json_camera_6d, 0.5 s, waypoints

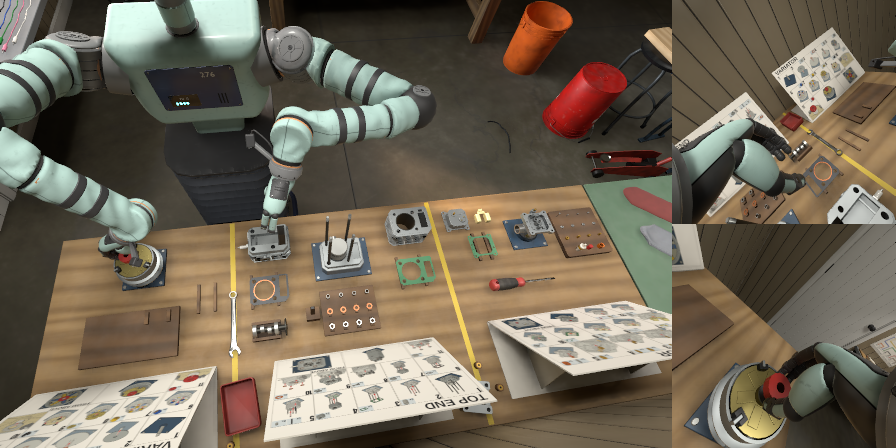R -529 80 886, -4 45 89, -100 -2 -4, 29, tips 13 18 104, 17 61 105, 3 60 105. L -149 -16 767, -31 41 86, 3 -90 44, 30, tips 13 -18 105, 18 -61 105, 4 -60 105. Base. Camera 965, 5 -44 -89
{"right": {"position": [-0.529, 0.080, 0.886], "rotation": [0.004, 0.893, -0.450, -0.999, -0.016, -0.040], "gripper": 0.029, "thumb": [0.013, 0.018, 0.104], "index": [0.017, 0.061, 0.105], "middle": [0.003, 0.060, 0.105]}, "left": {"position": [-0.149, -0.016, 0.767], "rotation": [-0.952, -0.162, -0.261, 0.031, -0.896, 0.444], "gripper": 0.030, "thumb": [0.013, -0.018, 0.105], "index": [0.018, -0.061, 0.105], "middle": [0.004, -0.060, 0.105]}, "base": [0.000, 0.000, 0.000]}

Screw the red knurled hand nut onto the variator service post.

{"right": {"position": [-0.530, 0.083, 0.892], "rotation": [0.004, 0.893, -0.451, -0.999, -0.016, -0.040], "gripper": 0.015, "thumb": [0.013, 0.030, 0.101], "index": [0.017, 0.053, 0.103], "middle": [0.004, 0.057, 0.104]}, "left": {"position": [-0.149, -0.016, 0.767], "rotation": [-0.952, -0.162, -0.261, 0.031, -0.896, 0.444], "gripper": 0.030, "thumb": [0.013, -0.018, 0.105], "index": [0.018, -0.060, 0.105], "middle": [0.004, -0.061, 0.105]}, "base": [0.000, 0.000, 0.000]}
